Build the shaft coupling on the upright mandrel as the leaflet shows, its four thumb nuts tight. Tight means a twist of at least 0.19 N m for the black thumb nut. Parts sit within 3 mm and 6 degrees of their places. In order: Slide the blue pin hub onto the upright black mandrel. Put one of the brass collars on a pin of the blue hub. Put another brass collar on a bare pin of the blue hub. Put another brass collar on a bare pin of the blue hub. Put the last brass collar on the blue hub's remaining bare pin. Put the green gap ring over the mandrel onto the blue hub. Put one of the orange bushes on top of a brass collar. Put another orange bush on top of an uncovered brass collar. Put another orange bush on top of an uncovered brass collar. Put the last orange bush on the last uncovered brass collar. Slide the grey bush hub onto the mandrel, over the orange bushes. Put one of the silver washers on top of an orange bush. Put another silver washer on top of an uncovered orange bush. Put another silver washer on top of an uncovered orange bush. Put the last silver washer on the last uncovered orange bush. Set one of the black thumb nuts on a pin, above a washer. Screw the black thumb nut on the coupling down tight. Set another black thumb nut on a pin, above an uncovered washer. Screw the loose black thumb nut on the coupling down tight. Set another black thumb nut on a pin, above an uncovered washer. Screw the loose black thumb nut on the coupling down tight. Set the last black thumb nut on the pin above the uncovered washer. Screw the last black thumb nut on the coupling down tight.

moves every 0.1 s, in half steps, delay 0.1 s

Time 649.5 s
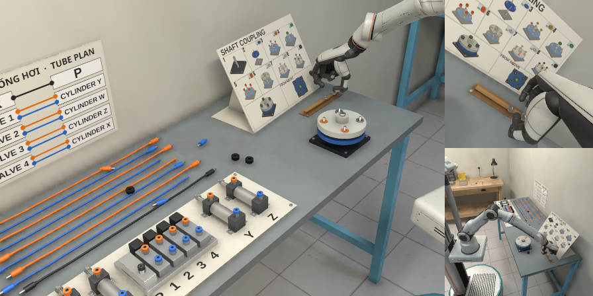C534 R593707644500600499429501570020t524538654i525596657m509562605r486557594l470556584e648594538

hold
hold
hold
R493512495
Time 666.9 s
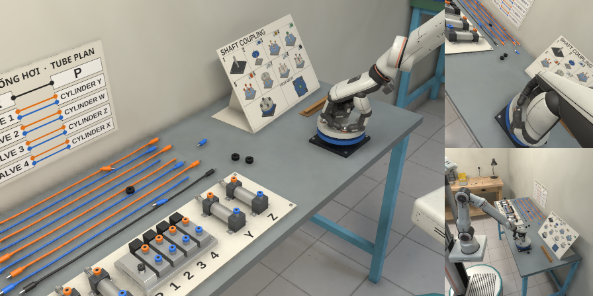C534 R587699563500600500409501541007t525544655i526581657m509563592r486560582l469559574e660567488

R501504498
R501504498l501500501
R502498501
R503498499m500500501r500500501
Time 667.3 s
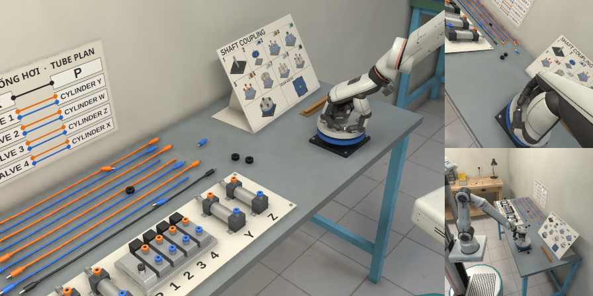C534 R587700563500600500409500542007t525544655i526581657m509563592r486560582l469559574e660567488

hold
Rl500499501
Rm500500501
hold
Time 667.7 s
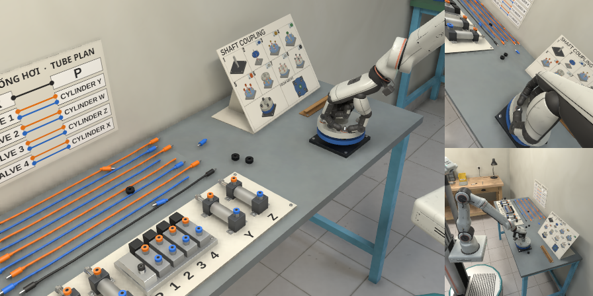C534 R587700563500600500409500541007t524544655i526581657m509563593r486560583l469558575e660567488

Rt500503499
Rt500501499i500499499
R501498498t500499500i500501500m500500499
R501496498
Rt500497500i500502500
R502496501t500496500i499506500m500500502r500499502l500500501
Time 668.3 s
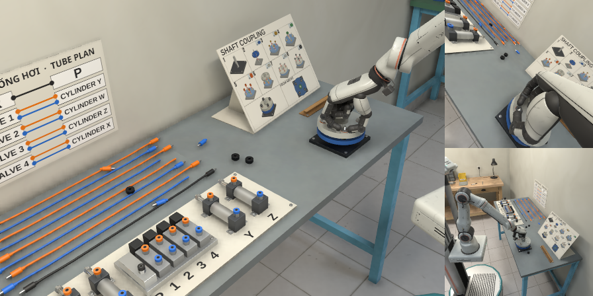C534 R587699562500600500409500541008t524543655i526582657m509563593r486560583l469558575e660567488

R502494501t499492501i498512500m500499507r500497504l500500504
R502484501t499493501i498512500m500500509r500497505l500500504
R504470506t500497500m499500508r500497505l500500504
R514458526500504500500t500501499m499500506r500498504
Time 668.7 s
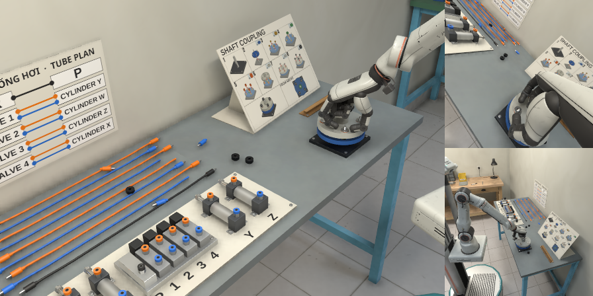C534 R587698563500600500409500542020t524536655i524593657m509562599r486557587l469557579e661567487

R525452552500506500500r500500503l501500502
R537464572500508500500m500500502r500500503l501500502
R545484581500510500500r500501502
R548508584500510500500r500501502l500499502
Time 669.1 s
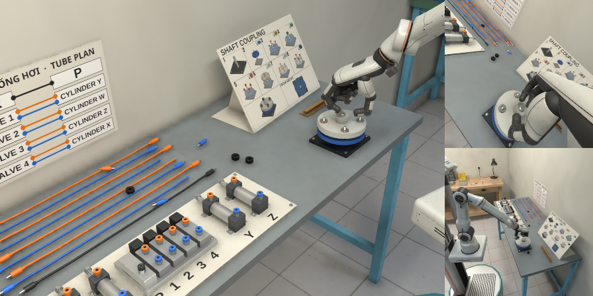C534 R592689573500600500411500545021t524537654i524596657m508562605r486556591l469557581e663567486

R548524584500510500500r500501502
R544538578500510500500
R541548575503510499500l501499501
R535558562503510499500
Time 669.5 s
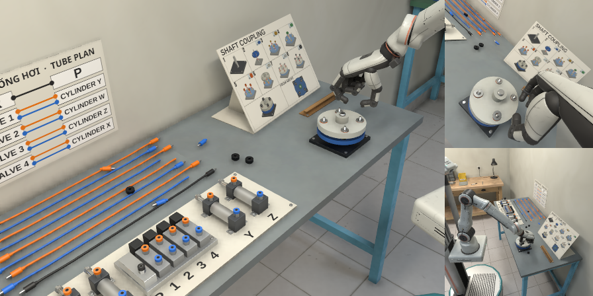C534 R603695593499600499415500552021t524537654i524596657m509562605r486557594l469556583e659571503

R526564546503508499500l501499501
R516556525503506499500
R508542512
R502522501
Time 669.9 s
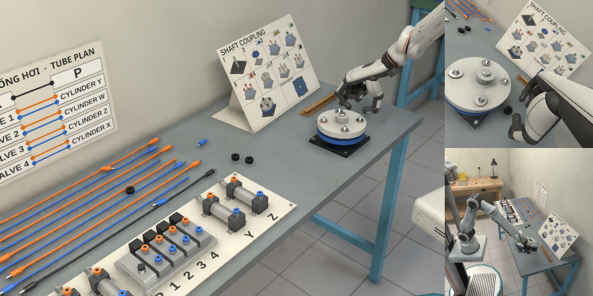C534 R608708602500600499418501557021t524537654i524596657m509562605r486557594l470555585e658575514

hold
hold
hold
hold
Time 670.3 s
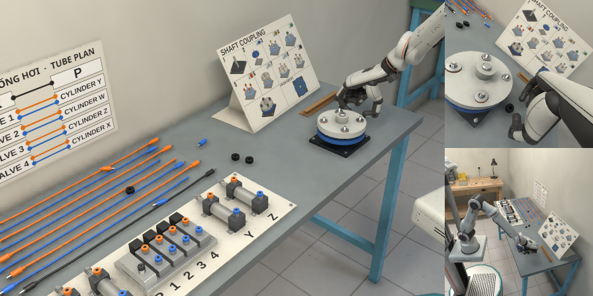C534 R608710602500600499418500557021t524537654i524596657m509562605r486557594l470555585e658575514

R493510489
R487524482
R488534485502500501500
R495536492
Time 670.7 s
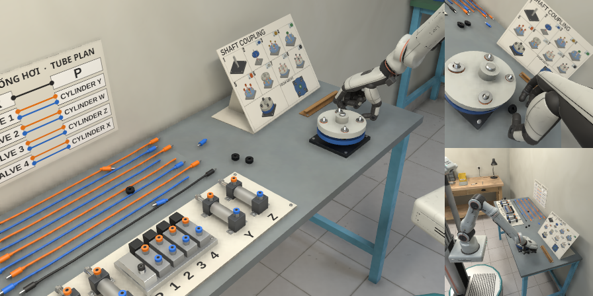C534 R606712600500600500418500557021t524537654i524596657m509562605r486557594l470555585e657576515

R500530496
R501518498
R501506498
hold
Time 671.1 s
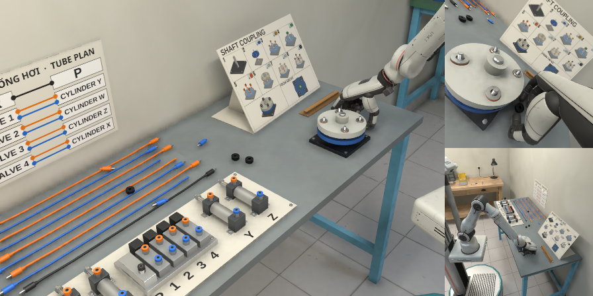C534 R605719600500600500418500557021t524537654i524595656m509562605r486557594l470555585e655578518

Ri500501501
hold
Rt500503500i500498501
Rt501508500i501493501
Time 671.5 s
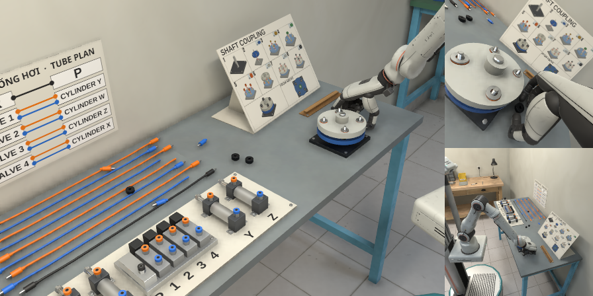C534 R605719600499600501418499557020t524537654i524595656m509562605r486557594l470555585e655578519

Rt500512500i501489501
Rt500510500i501489501
Rt500507500i500496500
Rt501496499i500499499r500500499
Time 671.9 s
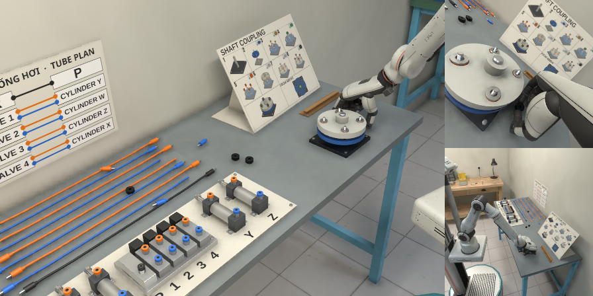C534 R605718600499600501418499557008t524546655i525588657m509562605r486557594l470555585e655578518

Rt501499497i501496497m500500496r500500496l500501497
Rt501501497i501493497l501500496
Ri501495498m500500495r500500496l501501496
Rt501507498i501494499m500500495r500500496l501501496
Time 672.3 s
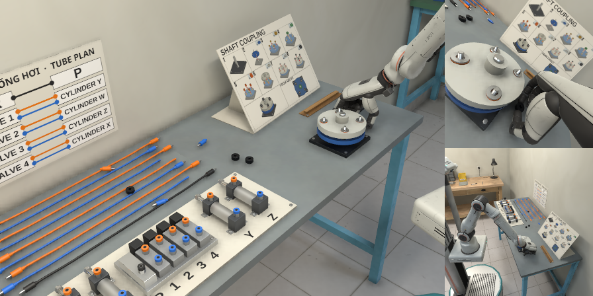C534 R605719599500600500418499557009t524543653i525586655m509562601r486557591l470556581e655578519

Rr500500496
R501500498m500500496r500500496l500501497
Ri501494499m500500496r500501496l500501497
R501500498
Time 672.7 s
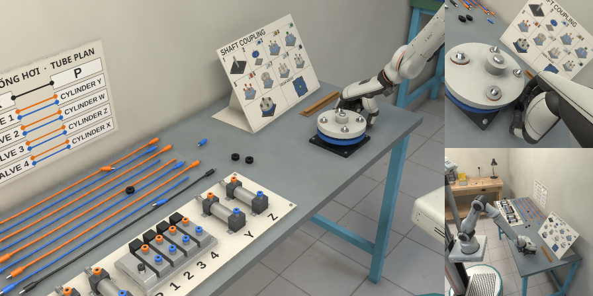C534 R605719600500600500418499557008t525544654i526585655m509562595r486557585l470557577e655578519

R501492498m500500496r499501496l500501497
R501482498m500501496l500501497
R501468498500496500500r499501497
R499452497500490500500
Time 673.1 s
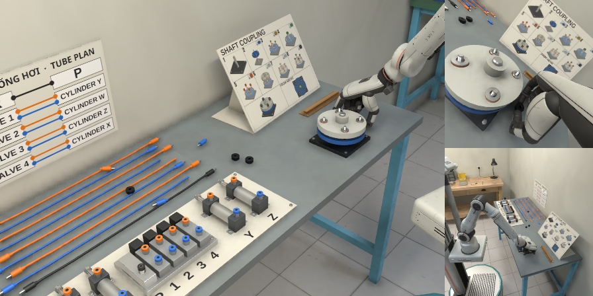C534 R605715599500600500417499556009t525544654i526586657m509563590r486558581l469559573e656576516

R495434496500482500500m500501499r500502499l500501499
R489418494500474500500
R477418487498468499500
R463426480498468499500i501493497r500502499
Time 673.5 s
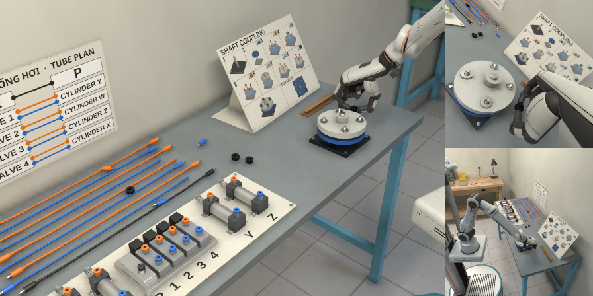C534 R603702599500600501410499543009t525544654i526586657m509564589r486559580l469560573e658574511

R450432473498468499500
R448438472498466499500
R454470474497468501500
R463504480497474501500
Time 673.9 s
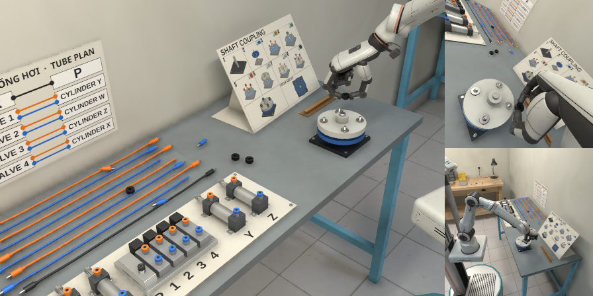C534 R593688593501600501402500519009t525544654i526585656m509564589r486561580l469560572e657572507

R479528488497484501500
R495530496499492502500
R501518498499496502500
R501504498
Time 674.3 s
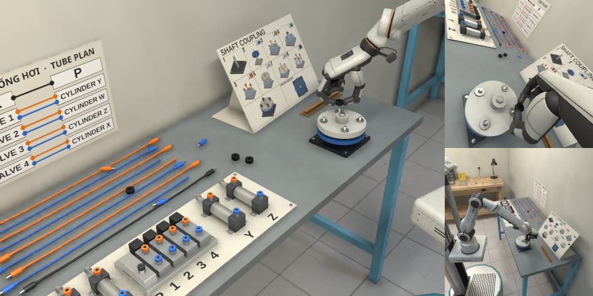C534 R589694591500600500400500508009t525544654i526585656m509564589r486561580l469560572e654575512

hold
hold
R503498499
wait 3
R505502498
R507506498
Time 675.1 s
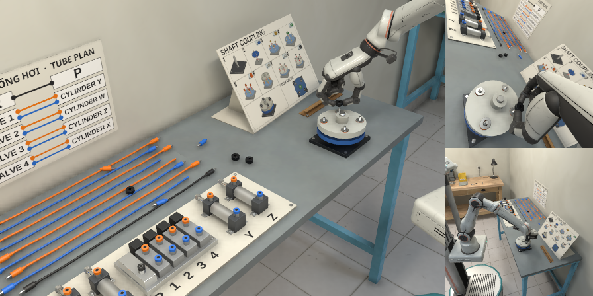C534 R589694591500600500400500508009t525544654i526585656m509564589r486561580l469560572e654575512

R506508500
R504508500
R503508499
R501508498
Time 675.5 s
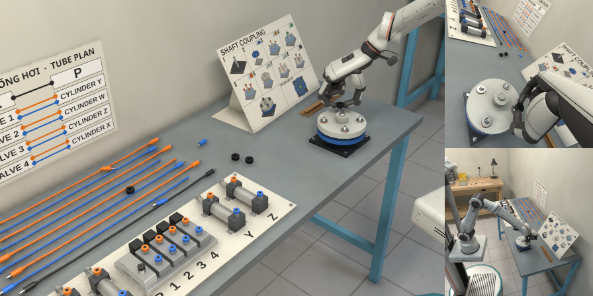C534 R590696591500600500400500508009t525544654i526585656m509564589r486561580l469560572e654575513

R501508498
R503508499
Rt502506499i501493496
hold
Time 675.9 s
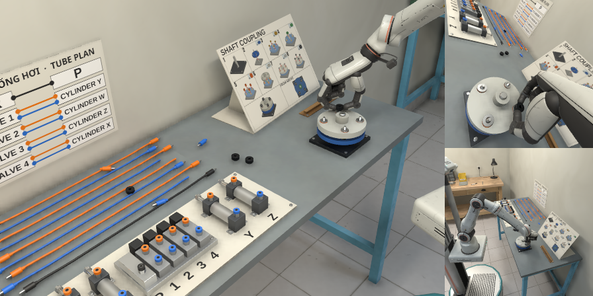C534 R589698591500600500400500508009t525544654i526585656m509564589r486561580l469560572e653576514

hold
Rt501505498i501496498m500500501r500500501l500500501
Rt500497500i500503500m500500503r500499502l500499502
Rt499495500i501505500m500499504r500499503l501499503
Rt495496500i505503500m500499504r500499503l501499503
Rt489500500i510500500m500500503r500500503
R501498498t486504500i513496500m500500503r500500503l500500502
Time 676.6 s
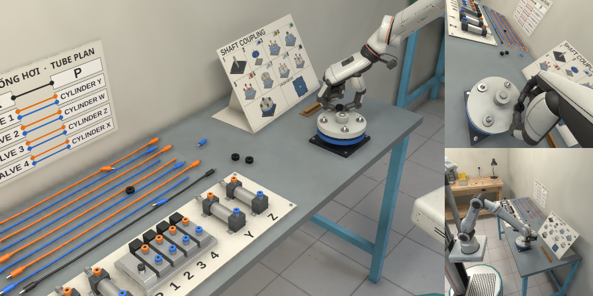C534 R590698591500600500400500508015t522540654i529589656m509563594r486560583l469559576e653576514

Rt488506500i510494500
Rt495507500i504493500m500500502r500499502l501500502
Rt502508499i498492499
Rt506509498i495491497m500500502
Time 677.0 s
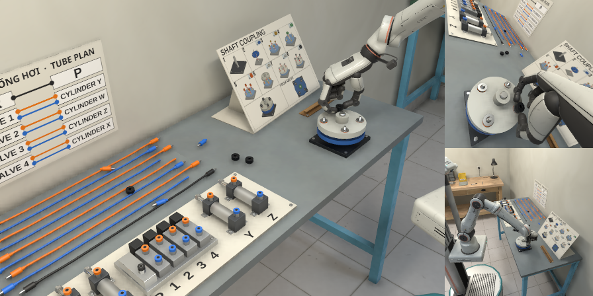C534 R590698591500600500400500508005t509547654i541582656m509563597r486559586l469559578e653576514

Rt507507499r500500501
Ri496495498l500500501
Rt507505498i495496497
Rt508504497i494496497r500500501
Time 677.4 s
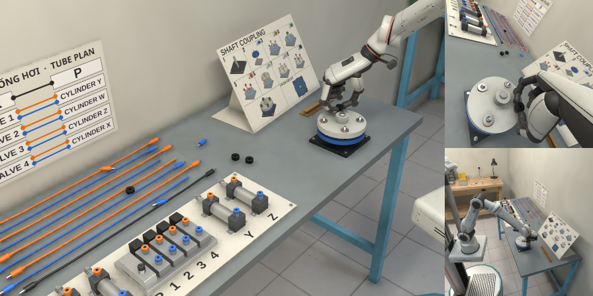C534 R590698591500600500400500508002t512549655i539580656m509563598r486559587l470559578e653576514

Rt510504497i493496497
Rt510505497i493496497m500500501
Rt510506497i493495497
Rt509507497i494494497
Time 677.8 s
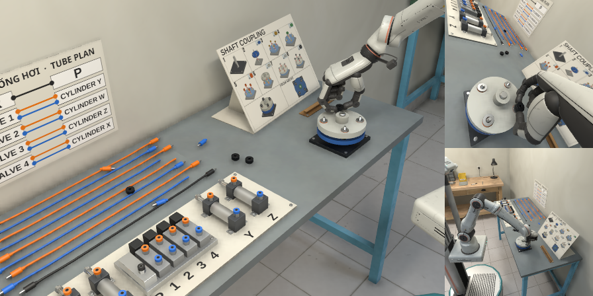C534 R589698592500600500400500508008t519545655i531584656m509563599r486559588l469559579e653576514

Rt508507497
Rt504500499i498500499
Rt503497499i500503499
Rt502496499i500505499
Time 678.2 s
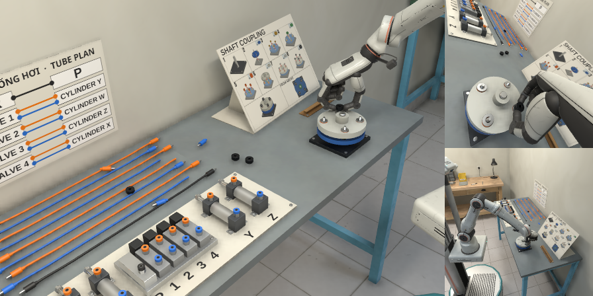C534 R589698592500600500400500508009t525543655i525585657m509563599r486559588l469559579e653576514

Rt498497500i502503500
Rt491499500i508501500
Rt485503500i513497500
Rt485506500i514494500
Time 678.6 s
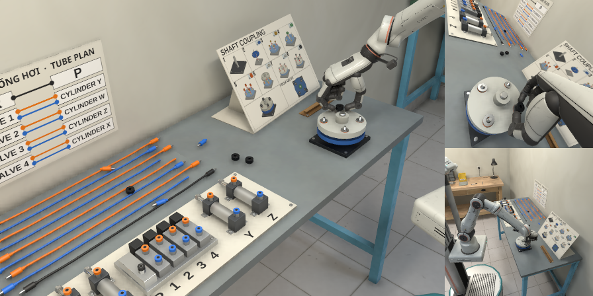C534 R590698591500600500400500508015t521540654i530589656m509563599r486559588l469559579e653576514

Rt491507500i508493500
Rt499508500i501492499
Rt504509499i495491498
Rt506509498i495492497
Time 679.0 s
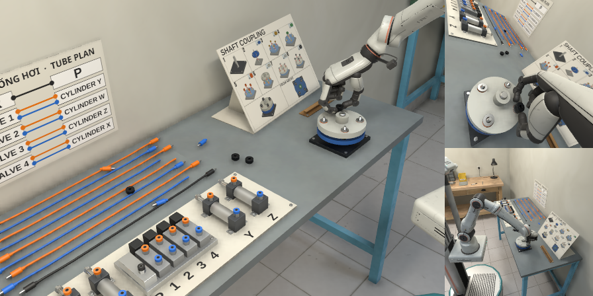C534 R590698591500600500400500508004t510547654i541582656m509563599r486559588l469559579e653576514

Rt506506498i495495497
Rt507505498
Rt508504498i494496497
Rt509504498i494496497
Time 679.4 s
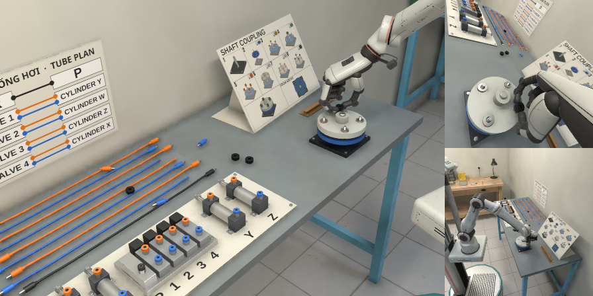C534 R590698591500600500400500508003t512548655i537581656m509563599r486559588l469559579e653576514

Rt510504497i493496497
Rt511505497i494495497
Rt510506496i494494496
Rt509508497
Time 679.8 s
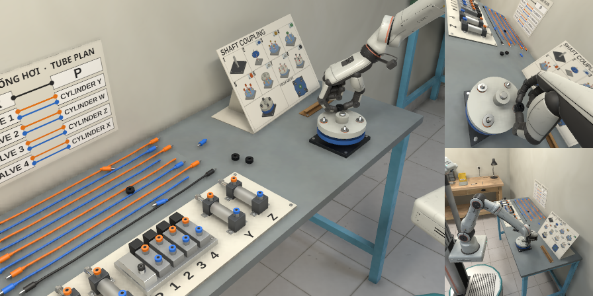C534 R589698591500600500400500508008t519544655i531584657m509563599r486559588l469559579e653576514

Ri498493497
Rt503499500i499502500
Rt501496500i499505500
Rt500496499i500504499
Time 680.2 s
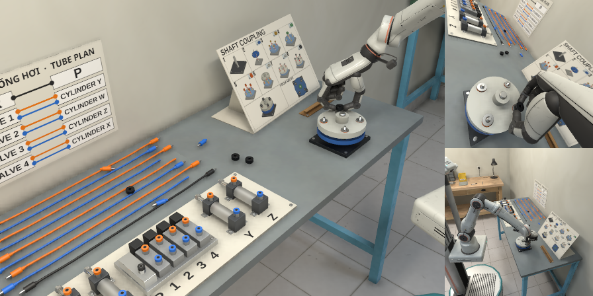C534 R590698592500600500400500508010t526543655i525585656m509563599r486559588l469559579e653576514

Rt494497499i505502499
Rt487501500i511498500
Rt484505500i515495500
Rt488507500i511494500
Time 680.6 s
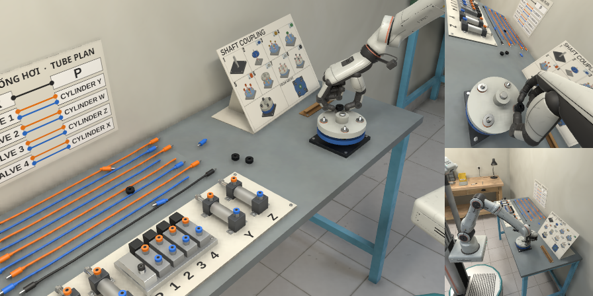C534 R590698591500600500400500508015t520540654i531589656m509563599r486559588l469559579e653576514

Rt496507499i504493499
Rt503508499i497492498
Rt506509498i494491497
Rt506507499
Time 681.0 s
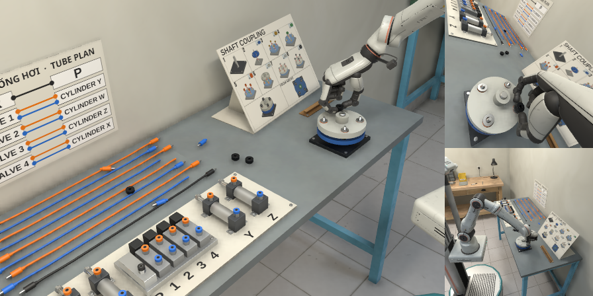C534 R590698591500600500400500508002t511548654i539580655m509563599r486559588l469559579e653576514

Rt507505499i496495498
Rt507505498i495496497
Rt508504497i494496497
Rt510504497i494496497
